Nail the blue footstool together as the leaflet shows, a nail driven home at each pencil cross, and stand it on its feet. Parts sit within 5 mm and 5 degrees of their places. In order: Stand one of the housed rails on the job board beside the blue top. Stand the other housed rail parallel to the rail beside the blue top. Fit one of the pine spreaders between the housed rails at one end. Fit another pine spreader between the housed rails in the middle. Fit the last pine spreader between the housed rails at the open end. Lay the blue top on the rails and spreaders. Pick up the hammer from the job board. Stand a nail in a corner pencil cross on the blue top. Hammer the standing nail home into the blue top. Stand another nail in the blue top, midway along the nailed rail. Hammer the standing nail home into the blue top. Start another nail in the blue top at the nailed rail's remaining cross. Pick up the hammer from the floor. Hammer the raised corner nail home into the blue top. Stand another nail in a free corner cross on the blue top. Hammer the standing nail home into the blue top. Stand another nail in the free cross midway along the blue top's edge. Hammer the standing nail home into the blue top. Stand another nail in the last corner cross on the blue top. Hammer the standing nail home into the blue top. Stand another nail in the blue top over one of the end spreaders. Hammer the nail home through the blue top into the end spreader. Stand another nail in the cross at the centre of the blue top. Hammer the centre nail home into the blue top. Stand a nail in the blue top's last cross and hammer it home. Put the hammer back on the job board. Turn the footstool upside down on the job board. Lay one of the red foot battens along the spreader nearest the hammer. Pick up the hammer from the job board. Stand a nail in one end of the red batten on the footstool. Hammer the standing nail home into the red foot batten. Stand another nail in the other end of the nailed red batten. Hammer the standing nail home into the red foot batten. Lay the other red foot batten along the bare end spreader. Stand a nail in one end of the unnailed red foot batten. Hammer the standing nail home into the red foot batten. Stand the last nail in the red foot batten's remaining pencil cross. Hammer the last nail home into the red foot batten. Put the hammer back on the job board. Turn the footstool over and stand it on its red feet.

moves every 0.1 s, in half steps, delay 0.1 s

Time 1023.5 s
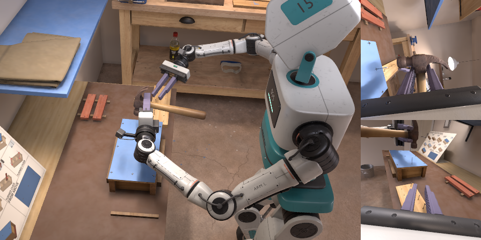C542 R492765582449534421416500554024e599724630 L484732535498499600500400499030e547741425

R510532543
R505520522
hold
hold
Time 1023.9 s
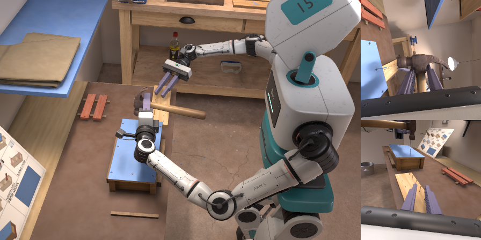C542 R494770590449534421416500554024e599725629 L484732535498499600500400499030e547741425

hold
L504474499
L508454491
L521458462500498500500
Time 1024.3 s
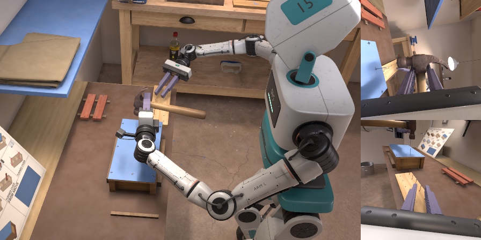C542 R494770590449535421416500554024e599725629 L485728535498499600500400499030e546740423

L539478431500496500500
L552490412501496502500
L559494408501496502500e557508402
L558496406500496500500
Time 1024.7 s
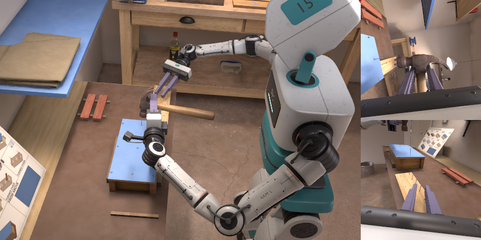C542 R494770590449535421416500554024e599725629 L493724520494500600500400500030e556742403

L558496406500496500500
L556498407500496500500
L556498407
L556498407500498500500
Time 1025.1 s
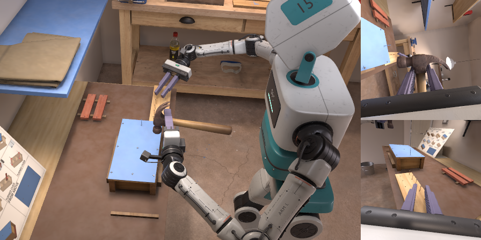C542 R494770590449535421416500554024e599725629 L506724499489500599500400500030e573741385

L552490412501496502500e581468432
L534456443
L516422476500500500500
L503418495
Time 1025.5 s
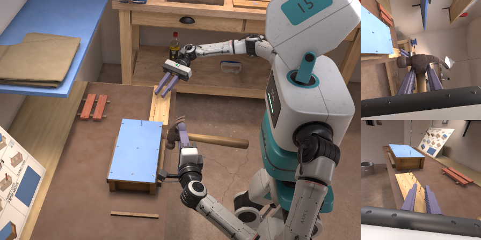C542 R494770590449535421416500554024e599725629 L515718484487500599500400500030e583733374

L499432498
L499460498
hold
hold
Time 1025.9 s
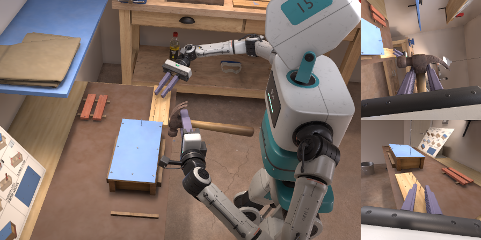C542 R494770590449535421416500554024e599725629 L515707484487501599500400501030e580729373

hold
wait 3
L503500501
hold
L500498500
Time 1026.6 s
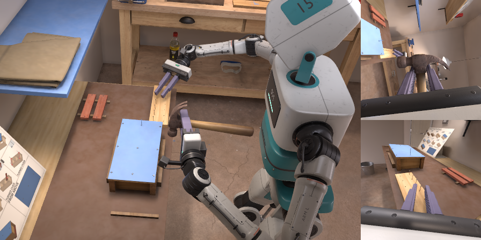C542 R494770590449535421416500554024e599725629 L515707484487500599500400500030e581730373

hold
hold
B500500498
B500500493
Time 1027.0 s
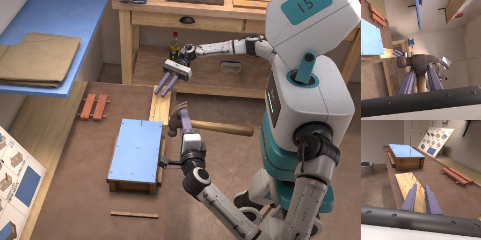C542 R494770590449535421416500554024e599725629 L515707484487500599500400500030e580729374

B500500485
B500500476
R503500501 L501498502 B500500468
B500500460
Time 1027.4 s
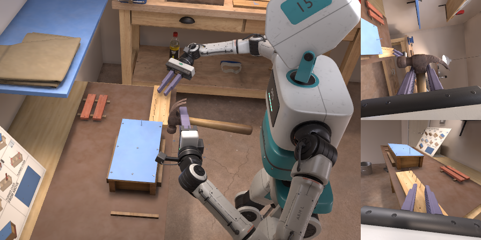C542 R499770597445535424419500559024e608725631 L514707490493500600500400500030e572730377

R501500502 B500500453
R501500502 B500500447
B500500441
L503498501 B500500435
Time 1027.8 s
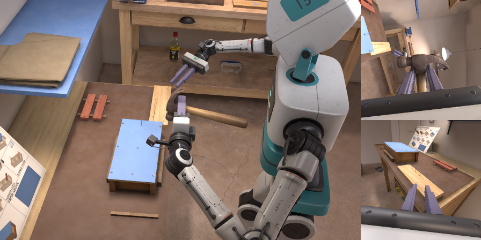C542 R516770615434535433429500570024e630725632 L514707507508500600500400500030e553730387

R503500501 B500500431
B500500427
B500500423
B500500420
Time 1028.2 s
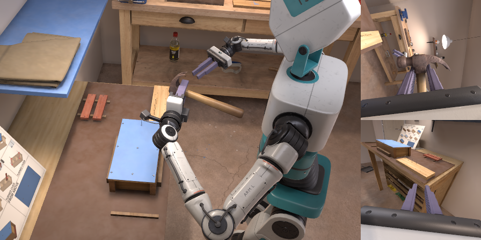C542 R543770636422535449445500584024e659725627 L519707530529500596500400500030e531730405

B500500419
B500500418
B500500418
B500500418
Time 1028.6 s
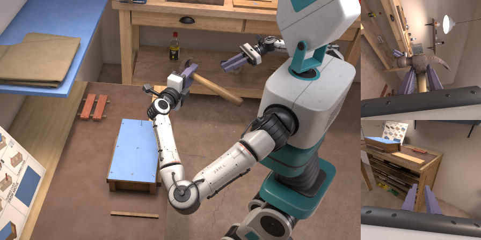C542 R580770652411535470468500595024e690725615 L530707555552500586500400500030e511730432

B500500420
B500500423
B500500426
B500500429
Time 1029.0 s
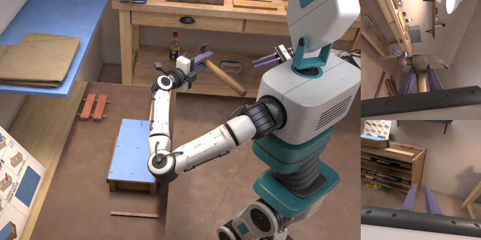C542 R618770658407535492491500600024e716725596 L547707576571500571500400500030e498730460

B500500434
B500500440
B500500446
B500500452
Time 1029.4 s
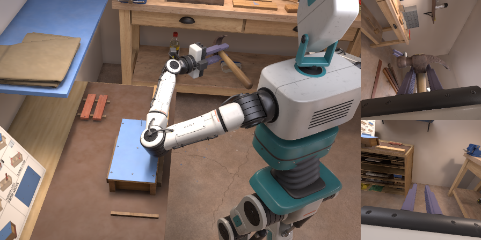C542 R649770656407535510511500599024e733725577 L564707590583500556500400500030e494730485

R498500501 B500500459
B500500467
L497498499 B500500475
R497498499 B500500483
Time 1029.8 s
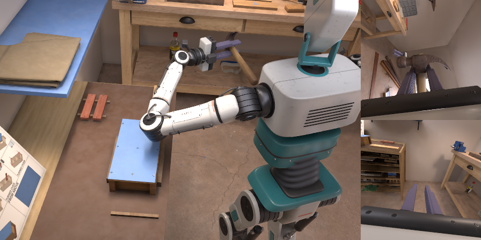C542 R668770652409535521522500597024e740725566 L575707596589500546500400500030e493730498

R496498499 L497498499 B500500491
R498500501 B502500497
B507500500
B516500501
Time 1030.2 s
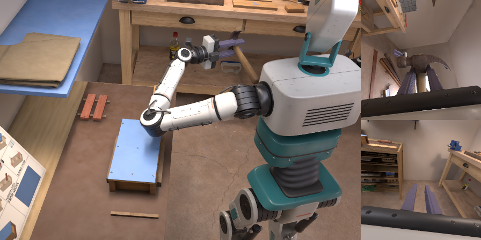C542 R671770652409535523525500597024e741725565 L577707598590500543500400500030e492730501

B525500500
B533500499
B540500499
B546500500
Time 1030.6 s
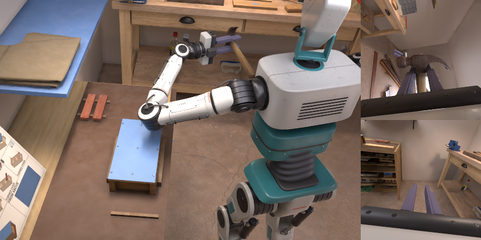C542 R668770663409535523525500597024e737725578 L573707609590500543500400500030e489730514

B552500500
B558500500
B562500500
B565500500
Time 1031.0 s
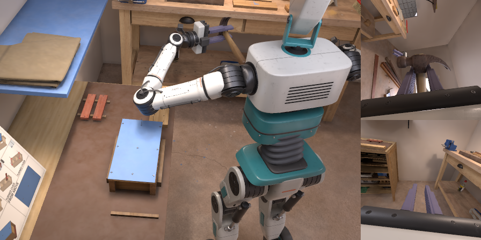C542 R661770686409535523525500597024e731725602 L567707632590500543500400500030e482729538

B568500500
B570500500
B570500500
B569500499
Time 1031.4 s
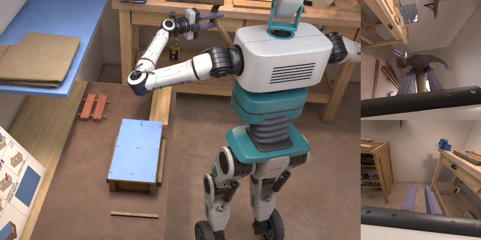C542 R653770715409535523525500597024e722725631 L559707661590500543500400500030e474730567

B568500499
B566500500
B562500500
B558500500
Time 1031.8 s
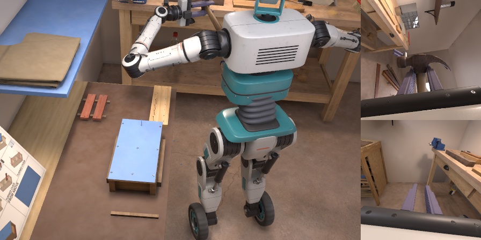C542 R645770743409535523525500597024e715725659 L551707690590500543500400500030e466730595

B553500500
B547500500
B540500500
B532500500
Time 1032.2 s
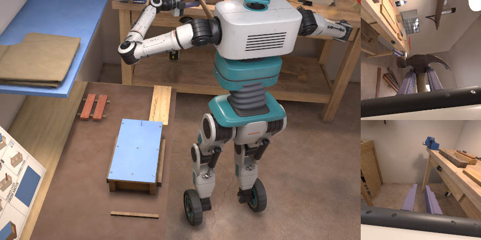C542 R639770765409535523525500597024e709725679 L545707711590500543500400500030e460730616

B524500500
B517500500
B509500500
B502500501
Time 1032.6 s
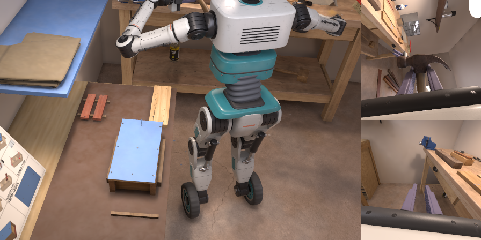C542 R636770774409535523525500597024e707725687 L542707720590500543500400500030e458730623

B499500505
B499500511
B500500517
B501500522
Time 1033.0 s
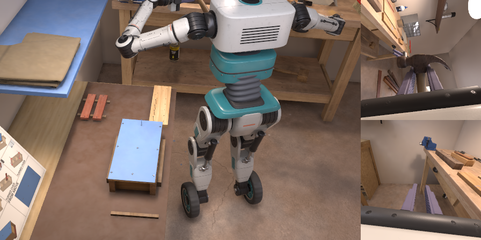C542 R633770775409535521523500597024e705725690 L540707719589500545500400500030e458730619

B501500527
R497500499 B500500532
B500500538
L499496498 B500500543
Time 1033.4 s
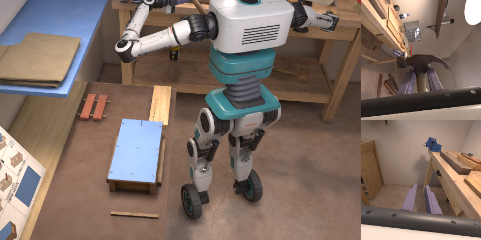C542 R619770778407535513514500599024e697726701 L532707714585500553500400500030e459730606

B500500547
L499498498 B500500551
R500498500 L499498498 B500500556
B500500560
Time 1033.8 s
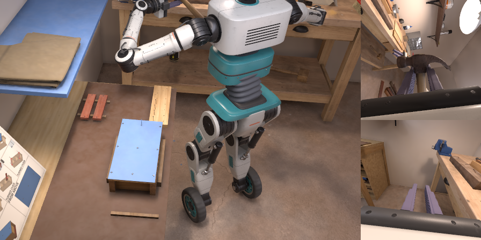C542 R595770780406535499499500600024e684726716 L518707704576500565500400500030e463729586

B500500564
R500500500 B500500567
B500500571
B500500574
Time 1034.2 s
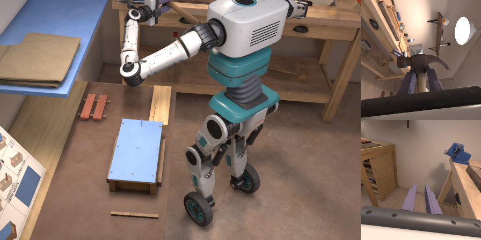C542 R563770778408535481479500598024e662726733 L503707688562500579500400500030e472729561

B500500576
B500500578
R500500500 B500500581
B500500583
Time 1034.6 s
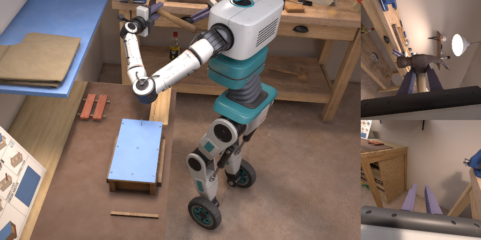C542 R527770768415535460457500590024e633726747 L489707666542500591500400500030e490729535

B500500584
R500498500500500500500 B500500584
B500500585
B500500586
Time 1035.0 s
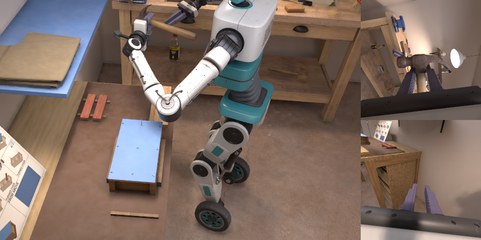C542 R491770747429535439435500576024e599726754 L481707639517500599500400500030e515729512

R502500499 B500500586
B500500585
B500500584
L500498500 B500500583
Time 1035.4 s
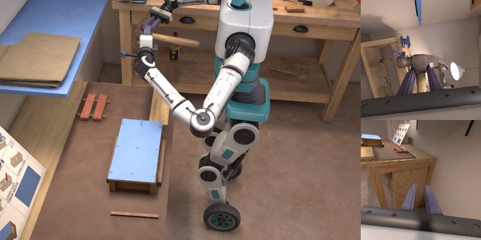C542 R462770717447535423418500557024e564726752 L480707610491500600500400500030e546729496

R500500500 B500500582
B500500580
B500500578
B500500575
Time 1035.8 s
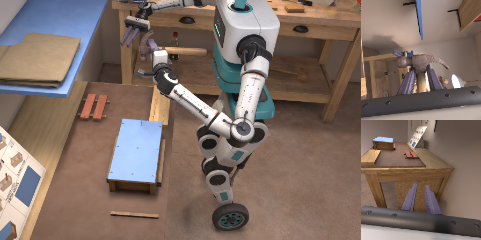C542 R442770682468535412406500535024e533726742 L486707583467500594500400500030e577729489

B500500572
B500500569
B500500566
R501500502 B500500563
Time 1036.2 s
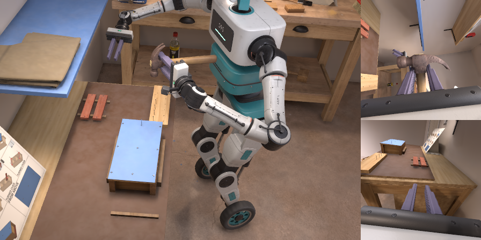C542 R433770649487535407401500514024e509726727 L496707561447500585500400500030e605729489

B500500559
B500500554
R501498502 B500500549
B500500545
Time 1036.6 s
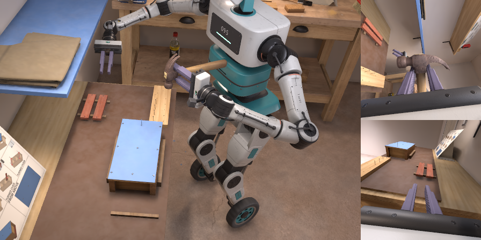C542 R430770621504535406400500496024e492726712 L508707546433500574500400500030e627729494

B500500541
R501500502 L499498503 B500500536
B500500530
R499500503 B500500525
